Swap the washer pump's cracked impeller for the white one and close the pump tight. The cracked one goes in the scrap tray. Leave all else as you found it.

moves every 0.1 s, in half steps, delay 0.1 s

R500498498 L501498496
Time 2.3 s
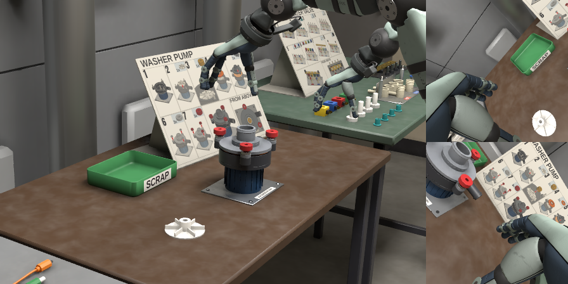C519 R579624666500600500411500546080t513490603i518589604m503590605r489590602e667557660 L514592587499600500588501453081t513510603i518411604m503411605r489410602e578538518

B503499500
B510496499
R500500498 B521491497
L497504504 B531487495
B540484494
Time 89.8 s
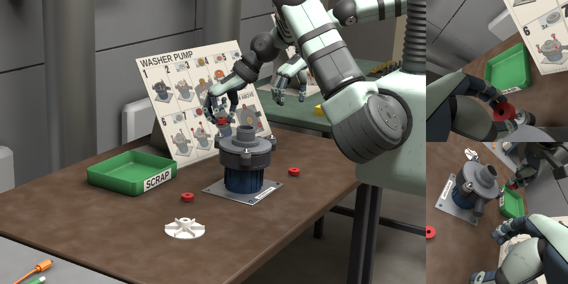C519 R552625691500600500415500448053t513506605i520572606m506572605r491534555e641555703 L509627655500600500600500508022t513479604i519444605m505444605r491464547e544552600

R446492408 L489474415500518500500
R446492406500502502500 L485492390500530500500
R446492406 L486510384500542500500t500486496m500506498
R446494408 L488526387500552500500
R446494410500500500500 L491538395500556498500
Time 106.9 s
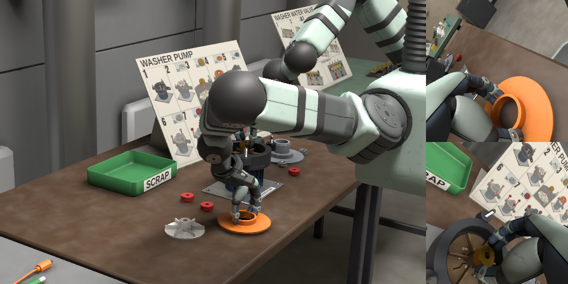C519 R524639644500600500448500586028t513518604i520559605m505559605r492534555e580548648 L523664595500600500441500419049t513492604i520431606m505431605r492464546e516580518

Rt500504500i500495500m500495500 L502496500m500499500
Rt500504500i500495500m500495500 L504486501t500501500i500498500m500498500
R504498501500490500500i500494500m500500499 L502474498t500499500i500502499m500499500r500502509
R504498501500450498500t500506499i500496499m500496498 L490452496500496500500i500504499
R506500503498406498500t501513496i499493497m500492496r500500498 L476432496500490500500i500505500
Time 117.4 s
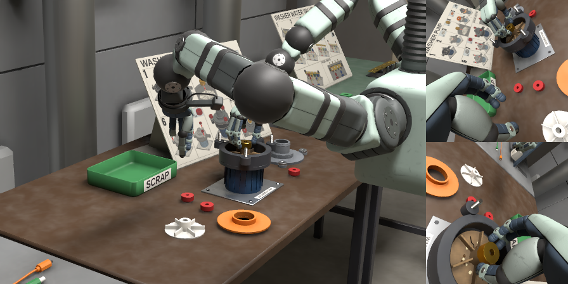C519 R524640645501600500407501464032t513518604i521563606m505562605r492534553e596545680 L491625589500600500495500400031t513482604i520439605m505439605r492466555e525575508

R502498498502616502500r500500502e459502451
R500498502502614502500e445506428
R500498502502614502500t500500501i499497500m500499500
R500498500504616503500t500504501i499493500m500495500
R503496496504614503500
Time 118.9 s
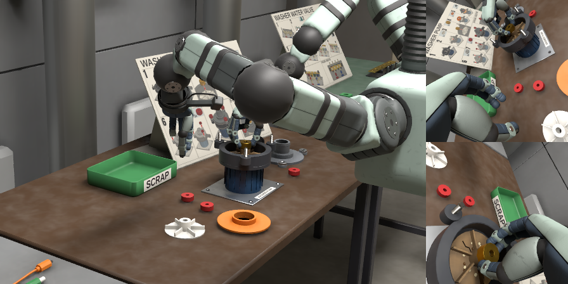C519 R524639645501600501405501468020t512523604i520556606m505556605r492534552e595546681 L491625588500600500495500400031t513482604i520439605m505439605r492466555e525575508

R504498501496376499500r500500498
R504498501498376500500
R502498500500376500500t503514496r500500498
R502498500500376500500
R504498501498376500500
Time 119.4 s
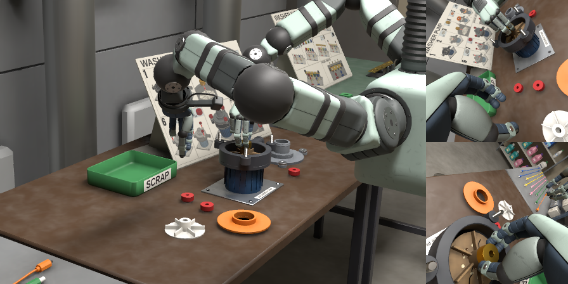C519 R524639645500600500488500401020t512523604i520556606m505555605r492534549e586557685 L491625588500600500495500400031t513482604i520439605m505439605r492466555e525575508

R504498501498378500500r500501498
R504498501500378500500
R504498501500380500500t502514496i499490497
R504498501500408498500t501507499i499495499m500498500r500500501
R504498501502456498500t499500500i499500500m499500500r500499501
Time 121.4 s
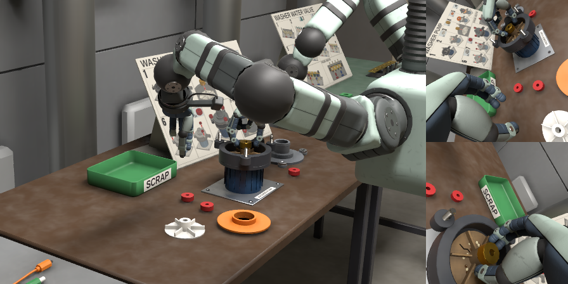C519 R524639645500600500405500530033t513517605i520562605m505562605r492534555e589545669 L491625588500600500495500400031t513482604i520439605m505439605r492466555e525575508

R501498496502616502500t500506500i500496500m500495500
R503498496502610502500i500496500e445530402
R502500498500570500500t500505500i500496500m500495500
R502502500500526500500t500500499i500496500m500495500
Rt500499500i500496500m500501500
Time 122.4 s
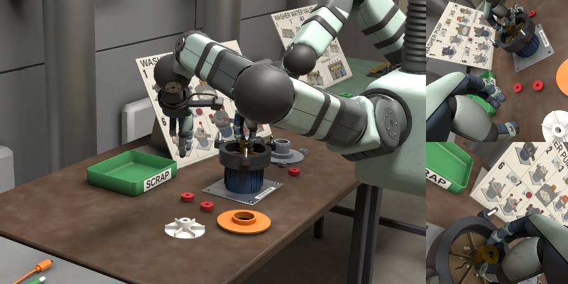C519 R524640644500600500448500586022t513521604i520556605m506556605r492534555e580548649 L491625588500600500495500400031t513482604i520439605m505439605r492466555e525575508

R504500499t500507498i499496499r500500497
Rt500508498i499495498m499495498
Rt500509498i499494498m499494498r500500498
Rt501511498i499493499m500493498r500500498
R504500501500468500500t501512497i499493499m500493498r500500498
R504500501498420498500t501513496i499492498r500500498
R504500503498392498500t500513497r500500498e541486610
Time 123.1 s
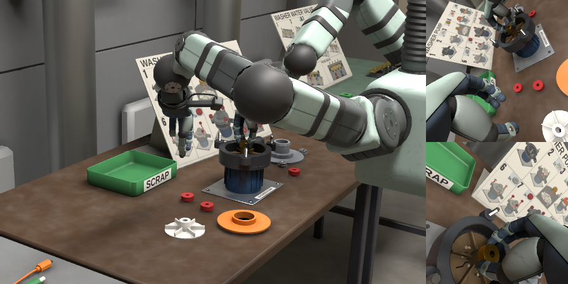C519 R524640644500600500441500581020t513523604i520555605m505556605r492534551e580547650 L491625588500600500495500400031t513482604i520439605m505439605r492466555e525575508

R504500503498388498500r500500498
R504502501498388498500m500492497r500501498e553502610
R504502501498386500500e555496576
R506500501498384500500e540512569
R504500501498378500500
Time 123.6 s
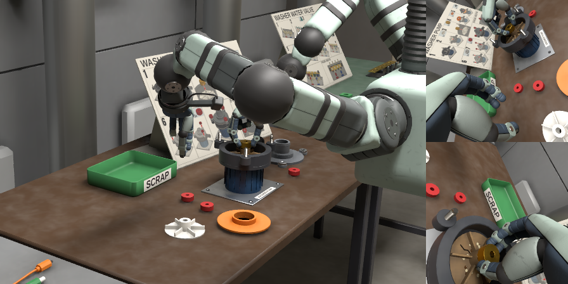C519 R524639645500600500401500484020t513522604i520555605m505555605r492535548e595546680 L491625588500600500495500400031t513482604i520439605m505439605r492466555e525575508

R504500501498376500500r500501499
R504500501498378500500
R502500500498376498500
R502498500498378498500
R502498500498378500500
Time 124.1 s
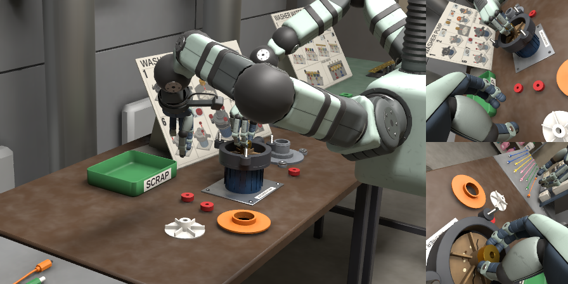C519 R524639645500600500470500405020t513522605i520554605m505555605r492536547e587556686 L491625588500600500495500400031t513482604i520439605m505439605r492466555e525575508

R502500500500376500500
R502500500500376500500
R502498500500378500500
R500498500500398500500t500509498i500497499m500496499
R500500498500444500500t500501500i500499500m500499500
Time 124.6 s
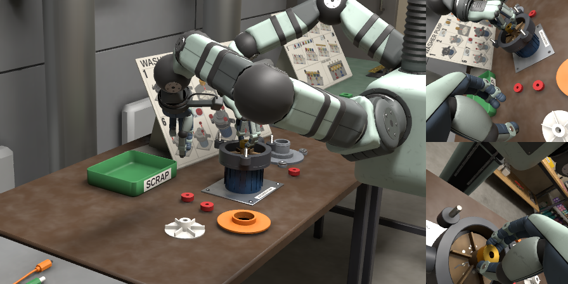C519 R524639645500600500572500431020t513522605i520554605m505555605r492536547e570565669 L491625588500600500495500400031t513482604i520439605m505439605r492466555e525575508

R502500498500500500500t499499500i499500500m500501500
R504500501502562500500i499500500
R504500503502606500500t499500500i500501500m500501500
R504498503500622500500t500499500i500501500m500501500
R502496500500622502500t500496500i500504500m500504500e571468574
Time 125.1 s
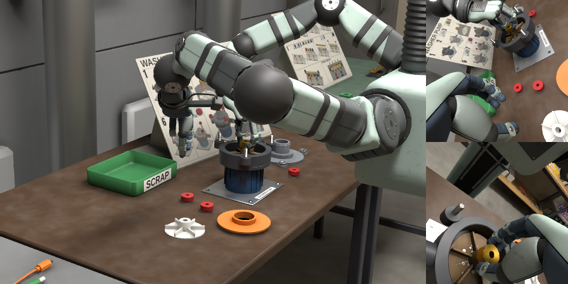C519 R524639645500600500543500410024t513520605i520556605m505557605r492536547e578560679 L491625588500600500495500400031t513482604i520439605m505439605r492466555e525575508

R502498498502624502500t500496500i500506500m500506500r500499503
R504498499502622500500i500505500m500505500r500498505
R504498499500622500500t500499500r500498506
R502498500500622502500r500499505
R502498502502620502500r500500504
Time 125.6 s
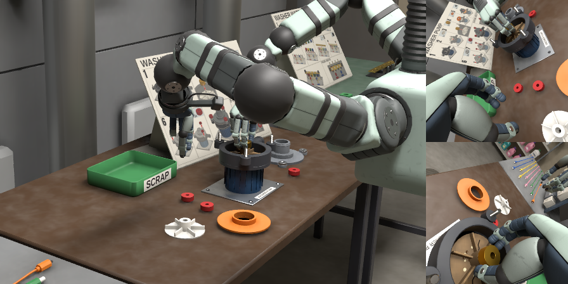C519 R525639645501600500437501422033t513516605i520562605m505562605r492534552e595551687 L491625588500600500495500400031t513482604i520439605m505439605r492466555e525575508

R500500502502620502500e503462446
R500500500502614502500e480482448
R500498500502608502500e459496441
R500498500502608502500
R500498500502612502500t500503500i500499500m500499500e447492378
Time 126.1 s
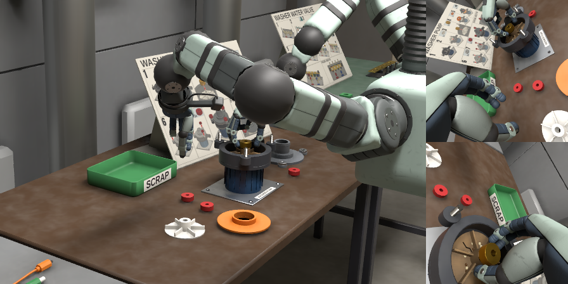C519 R525639645501600499401501514033t513516605i520562605m505562605r492534555e590545671 L491625588500600500495500400031t513482604i520439605m505439605r492466555e525575508

R500498498502616502500t500506500i500495500m500495500
R500498498502618500500t500507500e443526390
R502498498502584500500t500506500i500495500m500495500
R504502499500534500500t500506500i500495500m500495500
R504502503500468500500t500502499i500499500m500499500e507496530
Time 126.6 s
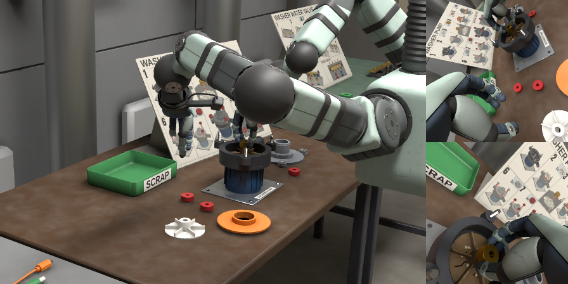C519 R524639644500600500447500585023t513522605i520557606m505558606r492534555e580548649 L491625588500600500495500400031t513482604i520439605m505439605r492466555e525575508

R504502503498412498500t501507498i500497499m500497499r500500499
R506500501498386498500t501513496i499495499m500495498r500500497
R506500503498382500500t500515495i499494498m500494497e554494618
R504500503498382500500e560492593
R502498500498382500500t498514496i499492498m500492498r500500498e552496567
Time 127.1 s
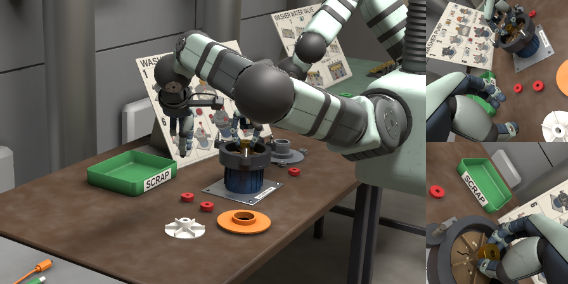C519 R524639645501600500402501520019t515525604i520556605m505557605r492534553e592544673 L491625588500600500495500400031t513482604i520439605m505439605r492466555e525575508

R502498500498382500500r500500498
R502496500498378500500t498513496r500500498
R502498500498374500500
R500498500498378502500t500514496i499494498r500500498
R500498500498378502500
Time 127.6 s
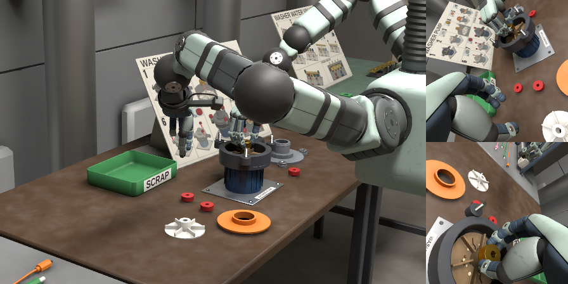C519 R524639645501600500437501422019t513524604i520555605m506556605r492534550e593552687 L491625589500600500495500400031t513482604i520439605m505439605r492466555e525575508

R500498500498376500500
R500496500500378500500r500501498
R500498498500378500500
R500498498500376500500
R500498498500378500500t498514496i500495499m499494497r500501499
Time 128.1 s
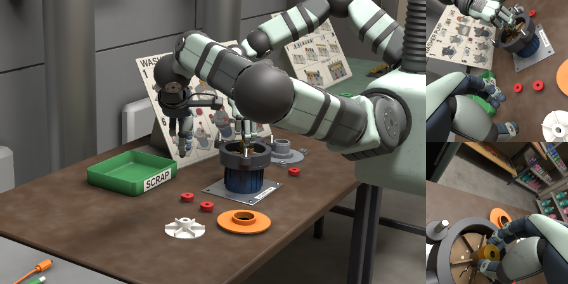C519 R524639645500600500542500409019t514523605i519555605m506556606r492535547e575562675 L491625588500600500495500400031t513482604i520439605m505439605r492466555e525575508

R500498498500408500500t499507499i500497500m500497499
R503498496500456500500t500499500i499500500m501500500r500500501
R503498496502520500500i499500500m501500500r500499501
R502498498502578500500i500501499m500501500
R504498501502612500500t499500500m499502500
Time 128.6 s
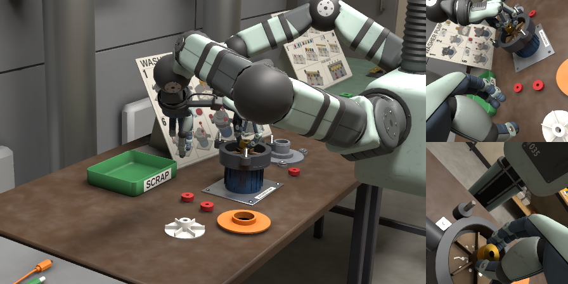C519 R524639645500600500572500431023t515521605i519556605m506557606r492535548e572563672 L491625588500600500495500400031t513482604i520439605m505439605r492466555e525575508

R504498501500622500500t500499500i500501500
R504498501500622502500t500495500i500505500m500505500r500500501
R504498499500622502500t500495499r500499504e572468554
R504498499502622500500t499497499r500499505
R502498500502622500500r500499505
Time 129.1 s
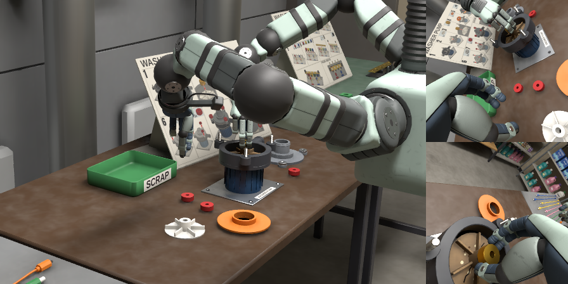C519 R524639645501600500471500404032t514516605i520561605m506562606r492534550e590554687 L491625588500600500495500400031t513482604i520439605m505439605r492466555e525575508

R502498500502622502500t499500500r500500504
R502500500502622502500e520462463
R500500500502616502500e498468447
R500500500502610502500e474488449
R500498500502608502500e456492432
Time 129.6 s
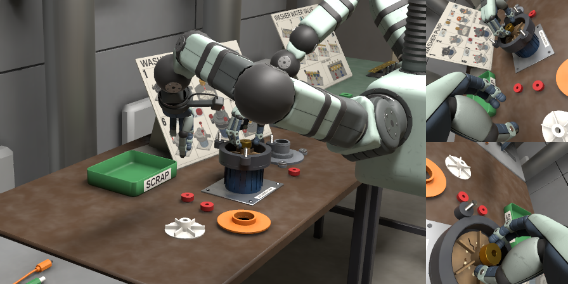C519 R525639645501600500402501481033t513516604i520562605m506562606r492534555e594545678 L491625588500600500495500400031t513482604i520439605m505439605r492466555e525575508

R500498502502610502500
R500496500502612502500t500502500i500499500m500497499
R500498498502616502500t500505500i500496500m500494499e447514376
R501498496502610502500m500494500e445532404
R503502496500570502500t500504500i500496500m500495500
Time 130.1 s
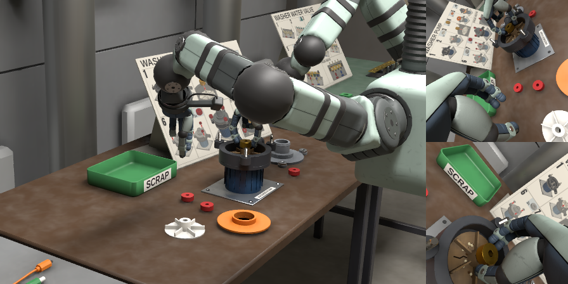C519 R524639644500600500432500573028t513519604i520560605m506559605r492534555e582546651 L491625588500600500495500400031t513482604i520439605m505439605r492466555e525575508

R504502499500528500500t500504500i500496500m499500500
Rt500504500
Rt499500500i500501500m500499499
Rt500505499i500498500m500496499
R502500500500498500500t500509497i499495498m500494498r500500498
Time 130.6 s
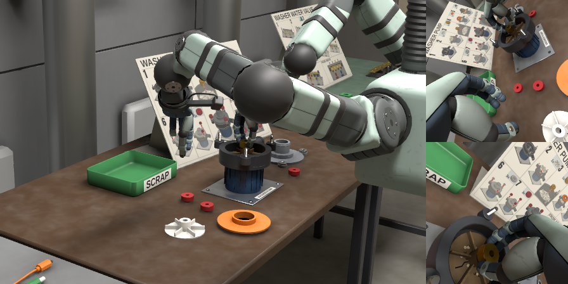C519 R525639644500600500449500586023t513522605i520558605m505558605r492534555e580548648 L491625588500600500495500400031t513482604i520439605m505439605r492466555e525575508

R502500502500468500500t501511497m500493498
R502498502498420498500t501508498i499495499r500500497
R502498502498392498500m500495499e543484610
R504498501498386500500r500500498
R504500501498388500500t500509498r500500498e552502608
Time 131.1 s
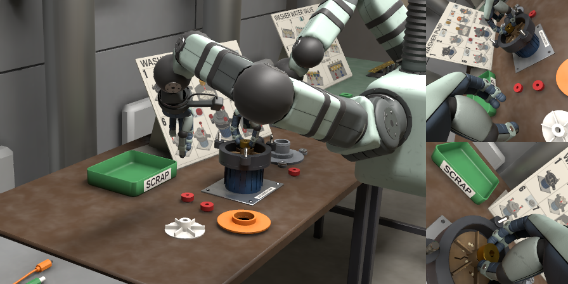C519 R524639645501600500410501544021t513523604i520557605m505556605r492534552e588545668 L491625588500600500495500400031t513482604i520439605m505439605r492466555e525575508

R502500498498386500500t500510498i500495499r500500498e553496573
R502498498498382500500t500512496i499494498m500494498r500500498e538512567
R502498498498380500500t500513496r500500498
R502498498498376500500m500493498r500501498
R502498498498376500500
